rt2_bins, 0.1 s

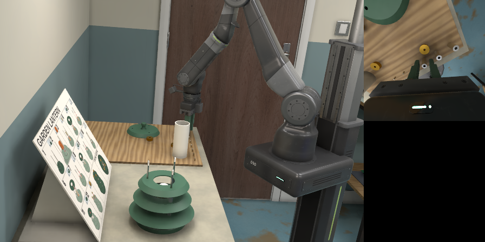R 224 -400 858, 0 0 -100, -85 -53 0, 25. Base. Camera 1223 917 1478, -56 -76 -34, -82 56 9

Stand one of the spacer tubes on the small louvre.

0 128 128 128 128 128 128 239 128 128 128
